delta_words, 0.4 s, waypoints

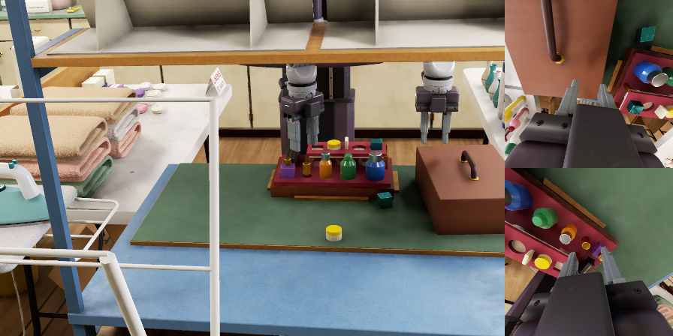R 91 606 1507, 0 100 0, -80 0 -60, 45. L 405 605 1495, 0 100 0, -99 0 16, 38. Base. Camera 750, -2 40 91, 100 6 0

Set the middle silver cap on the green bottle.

R left 94 up 8 away 8 cw 4 L right 20 down 27 away 77 ccw 1 B500500500
